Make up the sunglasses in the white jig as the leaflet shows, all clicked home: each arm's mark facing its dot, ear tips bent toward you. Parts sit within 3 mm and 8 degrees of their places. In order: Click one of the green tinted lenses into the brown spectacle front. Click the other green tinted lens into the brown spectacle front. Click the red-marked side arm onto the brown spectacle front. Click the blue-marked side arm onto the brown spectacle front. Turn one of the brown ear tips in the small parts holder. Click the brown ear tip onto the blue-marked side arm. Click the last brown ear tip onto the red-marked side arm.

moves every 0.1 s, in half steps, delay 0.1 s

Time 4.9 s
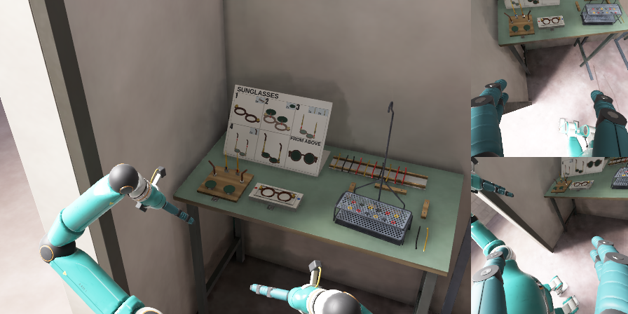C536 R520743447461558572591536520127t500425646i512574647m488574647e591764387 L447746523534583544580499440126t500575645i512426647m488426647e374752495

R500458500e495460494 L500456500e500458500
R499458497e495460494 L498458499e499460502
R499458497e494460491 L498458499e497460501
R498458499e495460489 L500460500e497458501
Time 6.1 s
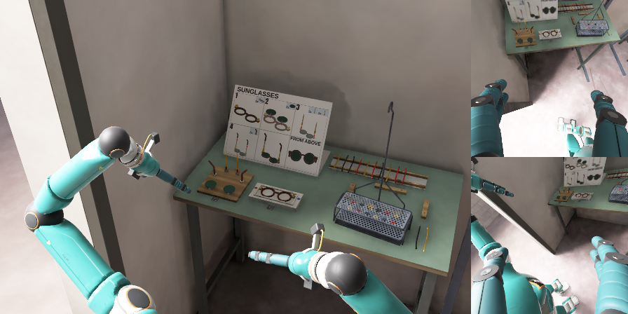C536 R520716447462558572591536520127t500425646i512574647m488574647e587738380 L446719523535582545580499439126t500575645i512426647m488426647e372724494

R502468501e485466475 L503466502e489448485
R505478503499500502500e485476473 L503476502499500502500e485448480
R507488505e489486478 L507486505e486456478
R507502507499502502500 L507500507499500502500e496476488
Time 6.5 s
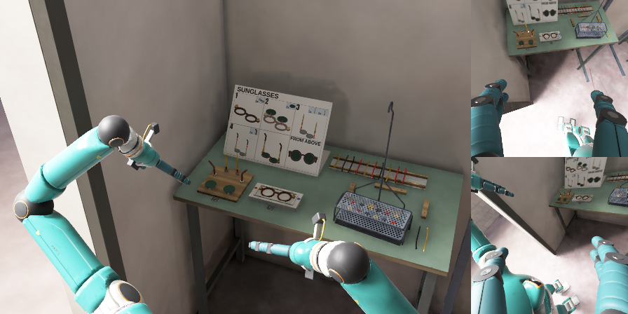C536 R520709447461557572591536520127t500425646i512574647m488574647e584731375 L446712523534583545580499440126t500575645i512426647m488426647e369712491

L505506506
R502498501500500500500 L502498501
hold
hold
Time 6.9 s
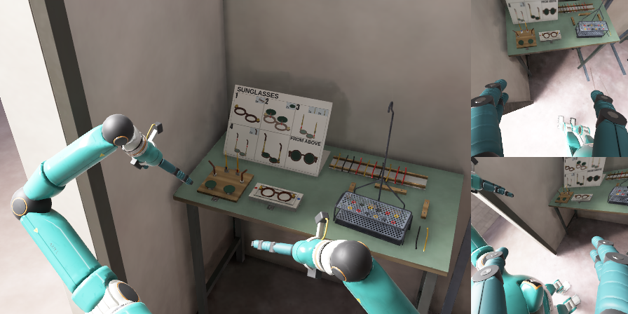C536 R521711448461558572591537519127t500425646i512574647m488574647e584731373 L448714524534583544580500440126t500575645i512426647m488426647e369709489

R497498498
hold
hold
hold
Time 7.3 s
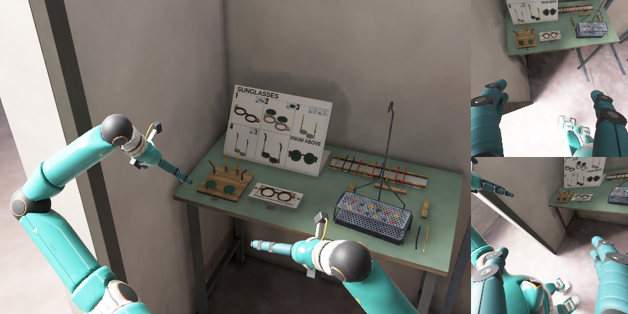C536 R521710448461558572591537519127t500425646i512574647m488574647e584731373 L447713524534583544580500440126t500575645i512426647m488426647e369709489

hold
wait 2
B502497500
B507492500
B512486500
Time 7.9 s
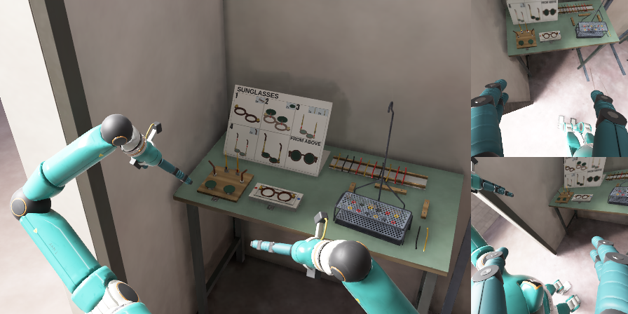C536 R521710448461558572591537520127t500425646i512574647m488574647e584731373 L447713524534583544580500440126t500575645i512426647m488426647e369709489

B517480500
B521475499
B525471499
B527468500
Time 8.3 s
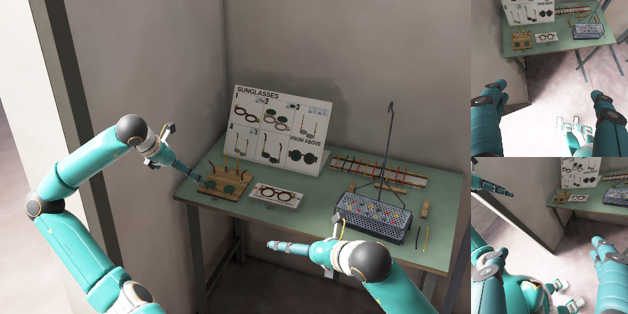C536 R532710447461558572591537519127t500425646i512574647m488574647e594731372 L458713523534583544580500439126t500575645i512426647m488426647e380709488

B529466500
B530465499
B529465499
B528466500
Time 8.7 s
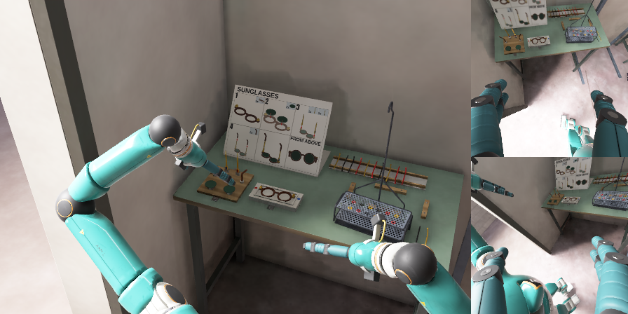C536 R549710445461558572591537519127t500425646i512574647m488574647e614731370 L475713522534583544580500439126t500575645i512426647m488426647e399709487

B526469500
R498498499 B523473500
B520477499
B516481499
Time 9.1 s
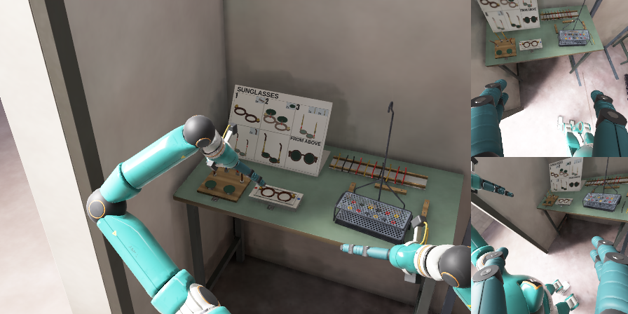C536 R570710443461558572591537519127t500425646i512574647m488574647e631731369 L496713520534583544579500439126t500575645i512426647m488426647e417709485

B511487500
B505493500
B503499501
B508504502
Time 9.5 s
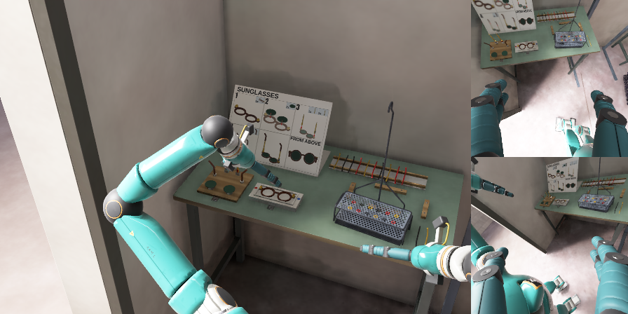C536 R578710442461558572591537519127t500425646i512574647m488574647e639731368 L505713519534583544579500439126t500575645i512426647m488426647e425709485

B517509504
B527513506
B536516508
B543520509
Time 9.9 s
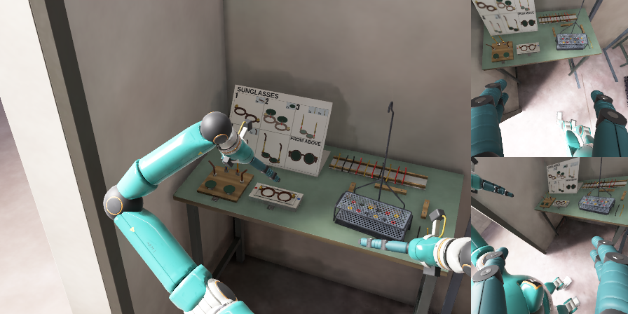C536 R579710449461558572591537520127t500425646i512574647m488574647e642731376 L504713525534583545580500440126t500575645i512426647m488426647e426709491

B549523511
B553525512
B557527513
B560529513
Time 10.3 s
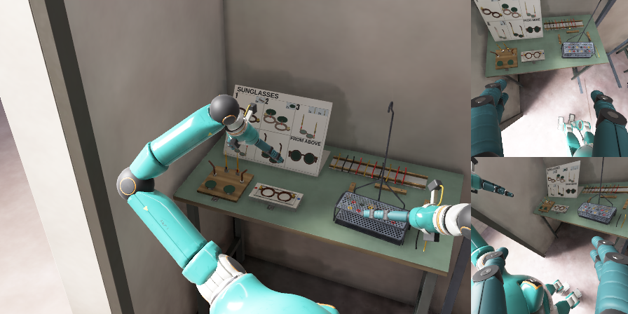C536 R584710473458558570590537523127t500425646i512574647m488574647e650731402 L508713547532583546582500443126t500575645i512426647m488426647e431709509

B561530514
B561529514
B559528514
B556527513
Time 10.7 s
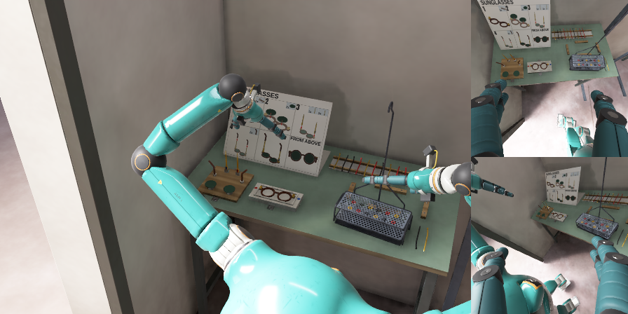C536 R591710505456558568589537527127t500425646i512574647m488574647e659731435 L511713575530583547584500446126t500575645i512426647m488426647e436709534

B552525512
B547522510
B540519509
R499498494500500500500 B532516507
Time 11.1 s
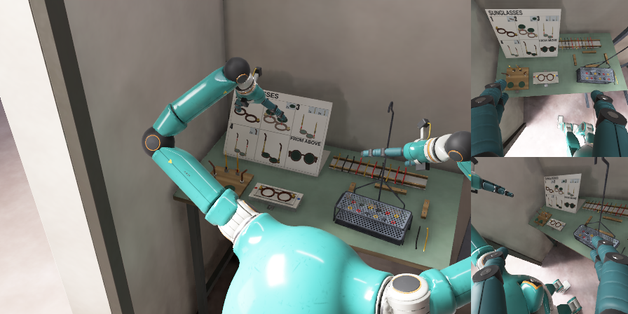C536 R595710532453558567588537530127t500425646i512574647m488574647e666731465 L513713599528583548586500449126t500575645i512426647m488426647e439709555

B524512506
B516507504
hold
hold
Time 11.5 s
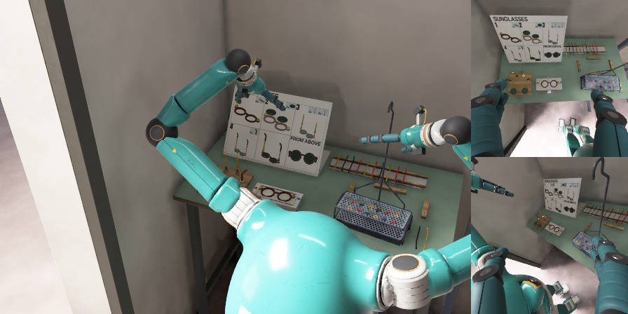C536 R597710545452558566587537532127t500425646i512574647m488574647e669731479 L513713611528583548587500451126t500575645i512426647m488426647e440709565

hold
hold
hold
hold
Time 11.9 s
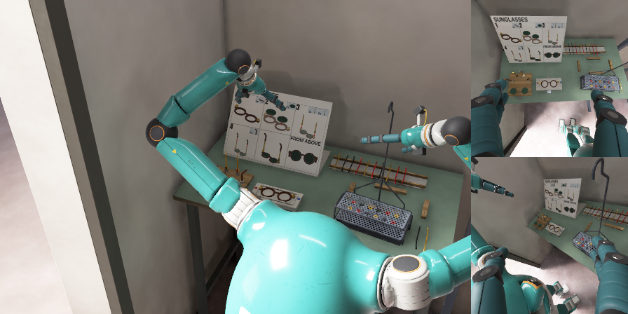C536 R597710544452558566587537532127t500425646i512574647m488574647e669731479 L513713610528583548587500451126t500575645i512426647m488426647e440709565

hold
hold
hold
hold
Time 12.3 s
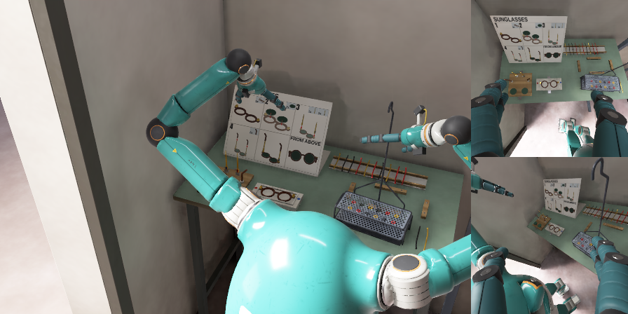C536 R597710545452558566587537532127t500425646i512574647m488574647e669731479 L514713610527583548587500451126t500575645i512426647m488426647e440709565

L495514504497492498500t500497500i500504500m500504500e494506498
L490528508493480493500t500488500i500512500m500512500e488510492
L482546512489468488500t500488500i500512500m500512500e481510482
L477562516486458485500t500490500i500511500m500511500
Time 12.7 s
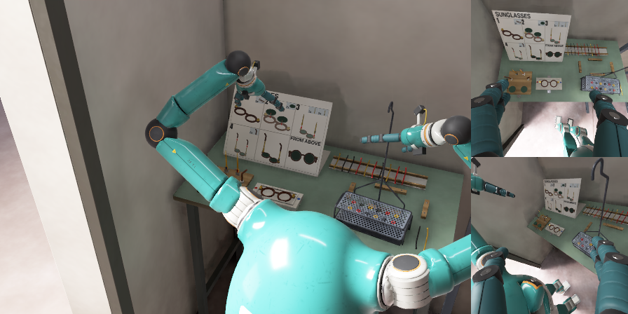C536 R597710545452558566587537532127t500425646i512574647m488574647e669731480 L513716611526584548590496457122t500570646i512432647m488432647e439710565

L473570515485452483500t500493500i500511500m500511500e477496453
L472576517484448484500t500494500i500511500m500511500e483494454
L472576520485446483500t500495500i500511500m500511500
L472578520487446484500t500494500i500511500m500511500
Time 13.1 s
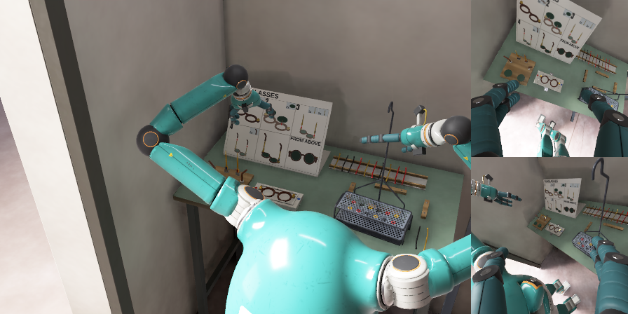C536 R597710545452558566587537532127t500425646i512574647m488574647e669731479 L507731614520586547598482491095t500558646i512446647m488446647e434710556

L473576518489446485500t500493500i500511500m500511500
L473576518489446485500t500491500i500511500m500511500
L472576520490446483500t500491500i500505500m500505500
L472576520491446484500t500491500i500504500m500504500
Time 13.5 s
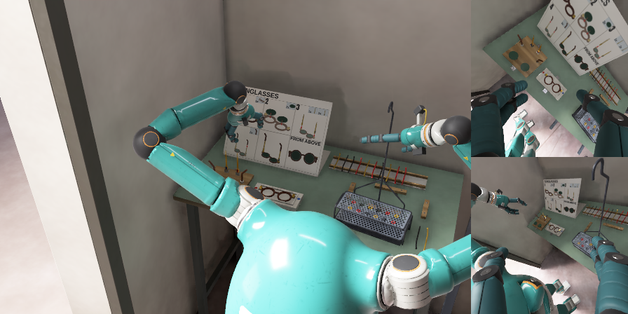C536 R597710545452558566587537532127t500425646i512574647m488574647e669731479 L501748618512589545590471532074t500550646i512459647m488459647e434707549

L472576520493444486500t500491500
L473576518493444486500t500501499i500503499m500503499
L472576517496444485500t500491498i500510498m500510498e507498514
L473576518497446486500t500497500i500502500m500502500
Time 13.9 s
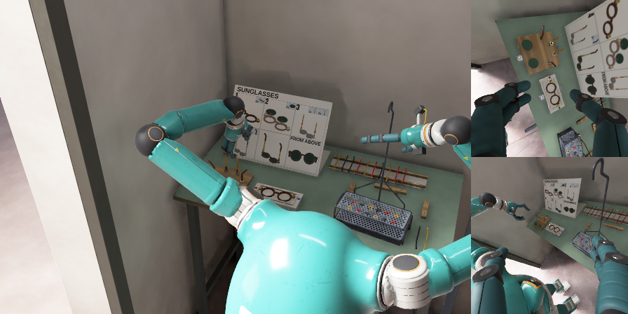C536 R597710545452558566587537532127t500425646i512574647m488574647e669731479 L495765622505590542565465567061t500541646i512463647m488463647e435705549

L473574518497446486500t500488499i500506500m500506500
L474568516499450487500t500500501i500495501m500495501
L481552514500462490500t500502500
L487536508499474494500
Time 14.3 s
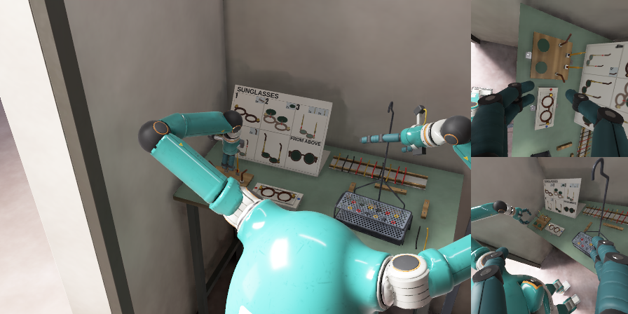C536 R597710545452558566587537532127t500425646i512574647m488574647e669731479 L489781626498591541530462587048t500533645i512468646m488468646e437705554

L492518504499486497500
hold
hold
hold
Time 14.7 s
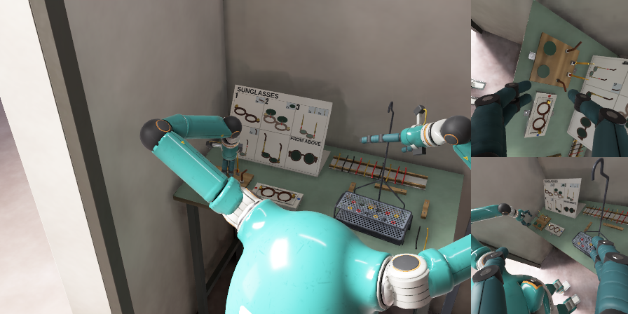C536 R597710545452558566587537532127t500425646i512574647m488574647e669731479 L487786627496592540518461591057t500538645i512464647m488464647e438706556

L499518509493500500500
L496538519481500499500
L494558530471502497500
L495570535466502496500
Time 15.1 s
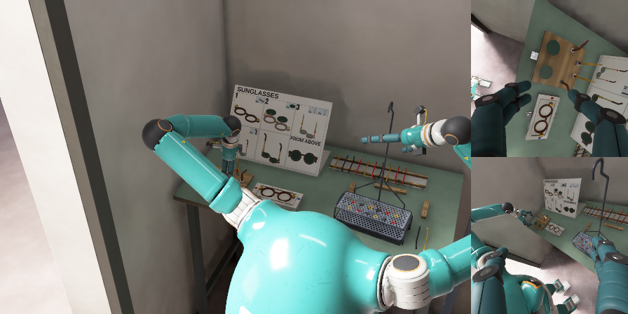C536 R597710545452558566587537532127t500425646i512574647m488574647e669731479 L487791630496595531518470594057t500538645i512464647m488464647e438709561

L494576534463502497500
L494574534465502495500
L495560528472502495500
L498542518479502498500
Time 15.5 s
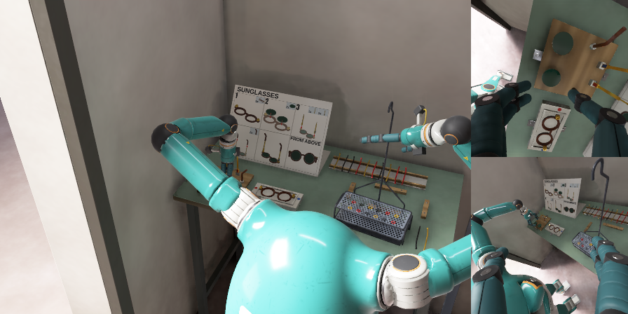C536 R597710545452558566587537532127t500425646i512574647m488574647e669731479 L486808636499600505519496598057t500538645i512464647m488464647e441723577

L499520509
hold
hold
hold
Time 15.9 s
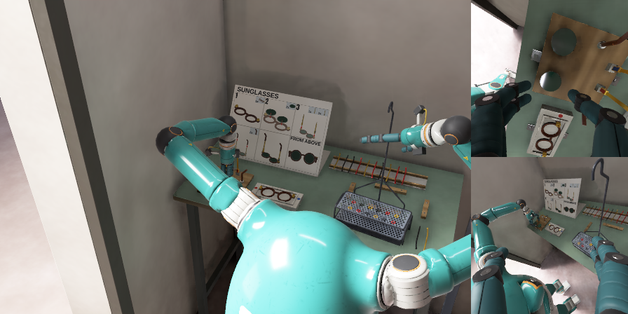C536 R597710545452558566587537532127t500425646i512574647m488574647e669731479 L485812638499600498520502598057t500538645i512464647m488464647e443729582

L499518502
L498534503
L498540503
L496536502t500496500i500504500m500504500
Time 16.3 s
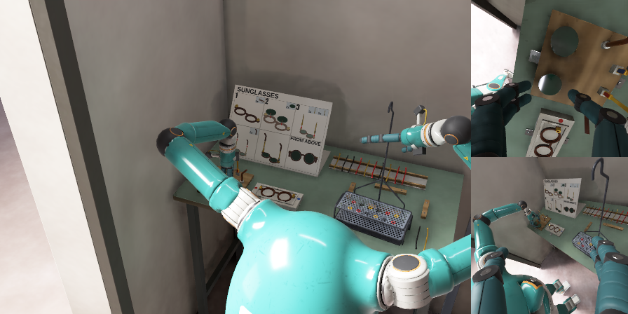C536 R597710545452558566587537532127t500425646i512574647m488574647e669731479 L485816638499600498520502598057t500538645i512464647m488464647e443730583

L497534501500498500500t500489500i500511500m500511500
L500528500t500497500i500503500m500503500
L500514500t500498500i500502500m500502500
L500504500t500499500i500501500m500501500
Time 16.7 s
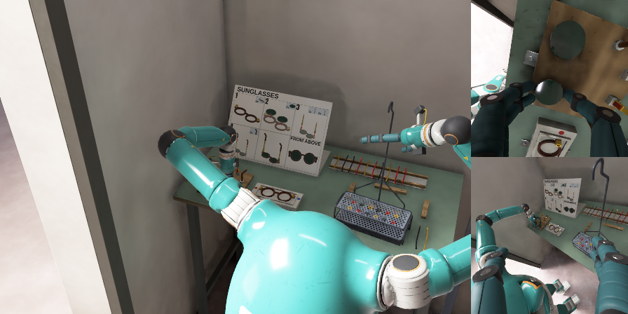C536 R597710545452558566587537532127t500425646i512574647m488574647e669731479 L485823639499600498519502598045t500532645i512469647m488469647e444733584

Lt500494499i500505499m500505499
Lt500497500i500504500m500504500
Li500502500m500502500
Lt500495499i500503499m500505499
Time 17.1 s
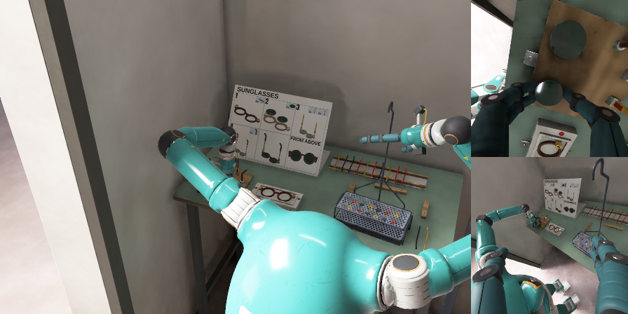C536 R597710545452558566587537532127t500425646i512574647m488574647e669731479 L485823639499600498519502598041t500530645i512472647m488471647e444734584

L500496500t500491497i500506498m500507498
L506478499t500490497m500508498
L517458497t500490498i500507499m500508498
L550456488
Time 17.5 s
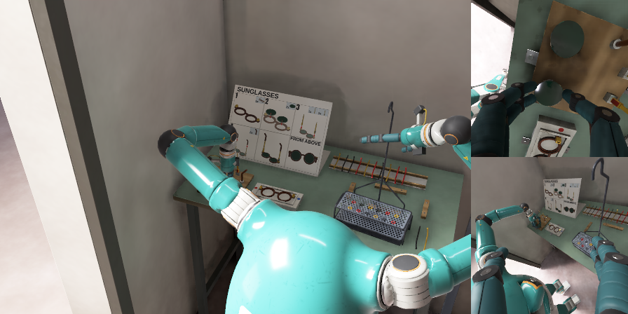C536 R597710545452558566587537532127t500425646i512574647m488574647e669731479 L485821638499600498519502598039t500528645i512473646m488472646e444733584

L585468478498500499500
L610480473
L618488472497502501500e543536544
L621490471
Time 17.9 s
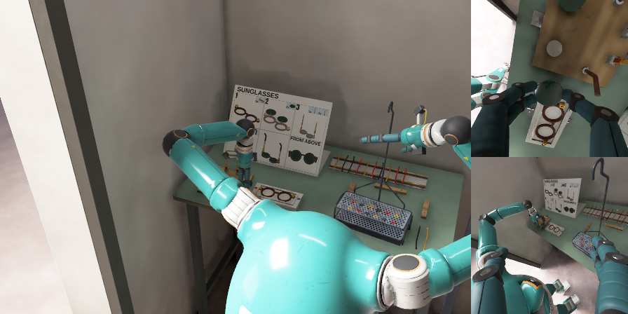C536 R597710545452558566587537532127t500425646i512574647m488574647e669731479 L505813634500600498519502598039t500528645i512473646m488472646e447735587

L621490471
L614500471
L603508476
L566524485
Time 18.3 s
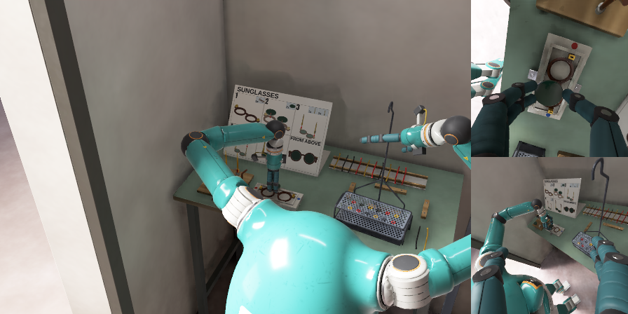C536 R597710545452558566587537532127t500425646i512574647m488574647e669731479 L530812627500600498520502598039t500528645i512473646m488472646e460744598

L529536493
L506528499
hold
hold
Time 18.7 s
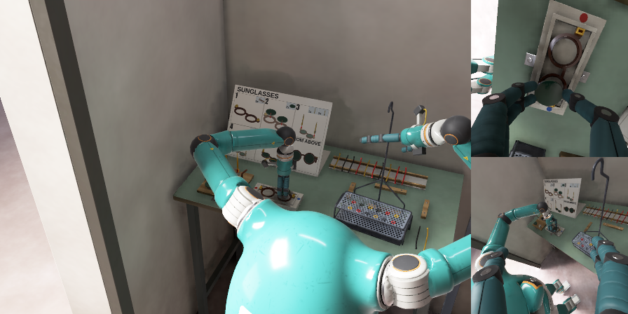C536 R597710545452558566587537532127t500425646i512574647m488574647e669731479 L537817626500600498520502598039t500528645i512473646m488472646e466750601

hold
L502510504
L504520508
L503522507
L502516504499498502500t500493498i500505499m500506499
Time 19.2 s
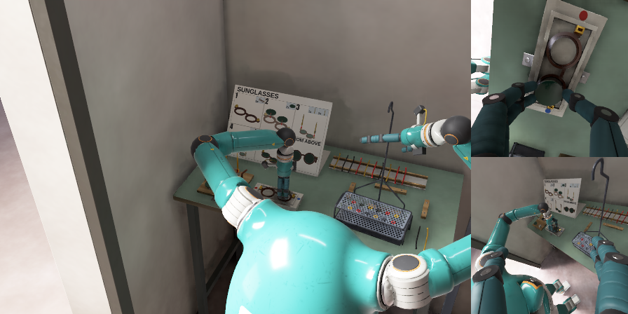C536 R597710545452558566587537532127t500425646i512574647m488574647e669731479 L537819627500600498520502598039t500528645i512473646m488472646e467751601

Lt500498500i500502500m500502500
L500502500500500500500t500501500i500499500m500499500
Lt500502500i500498500m500498500
Lt500503500i500497500m500497500
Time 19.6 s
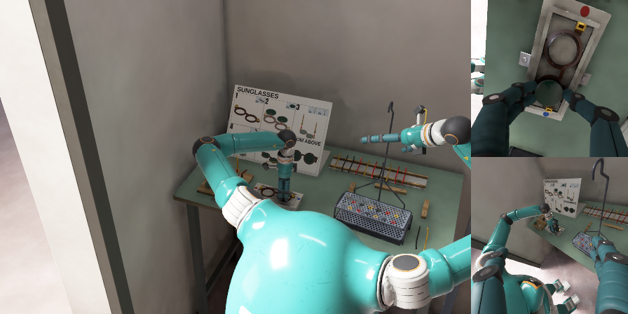C536 R597710545452558566587537532127t500425646i512574647m488574647e669730479 L537821627499600498519502598040t500529645i512472647m488471647e468752602

Lt500503500
Lt500503500
Lt500503500
Lt500497501i500505500m500504500
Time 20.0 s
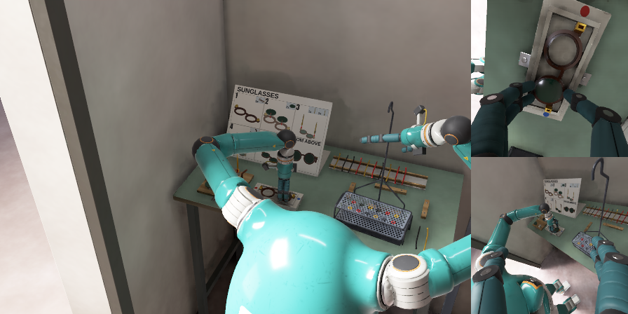C536 R597710545452558566587537532127t500425646i512574647m488574647e669731479 L537821627499600498519502598045t500531645i512470647m488468647e468752602

L500498500t500489501i500512500m500512500
L500494500i500512500m500512500
L500494500t500489500i500507500m500512500
L500494500t500496499i500504499m500503499
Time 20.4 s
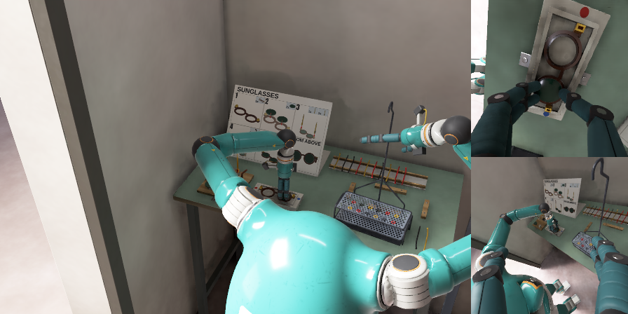C536 R597710545452558566587537532127t500425646i512574647m488574647e669731479 L537821627499600498519502598025t500522646i512480647m488479647e468752602

Lt500492497i500507498m500505498
Lt500498500i500501500m500501500
Lt500496499i500502499m500504499
Lt500494498i500504499m500505499
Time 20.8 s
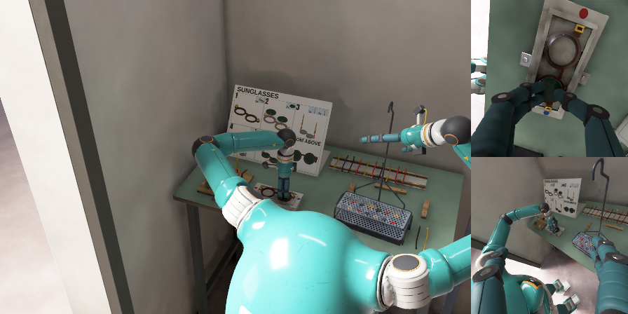C536 R597710545452558566587537532127t500425646i512574647m488574647e669730479 L537820627499600498519502598015t500516645i512484646m488483646e468752602

Lt500501500i500500501m500499500
Lt500499500i500502500m500501500
Lt500504502i500498501m500498501
L500506500
L500512500m500499501
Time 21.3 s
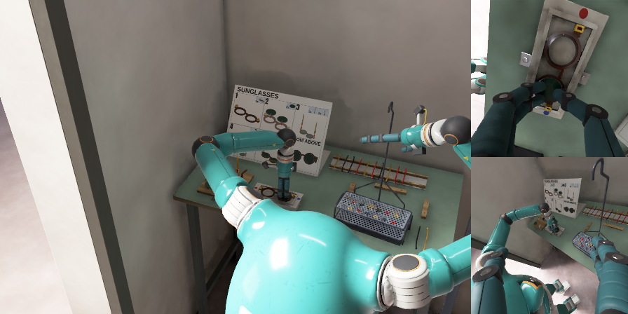C536 R597710545452558566587537532127t500425646i512574647m488574647e669731479 L537820627499600498519502598011t500514644i512486646m488485646e468752602

L500514500
L500516500
L500520500t500502501
L500524500
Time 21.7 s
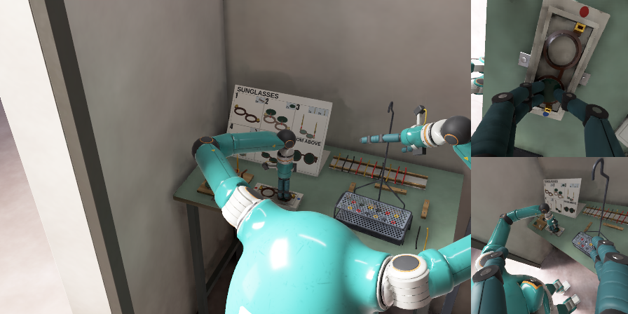C536 R597710544452558566587537532127t500425646i512574647m488574647e669730479 L537821627500600498519502598014t500515645i512484646m488484646e468752602

L500526500t500503501
L498526499t500504502
L498528499t500503501
Lt500499500i500502499m500502499
Lt500495499i500505499m500505499
Lt500493498i500507498m500507498
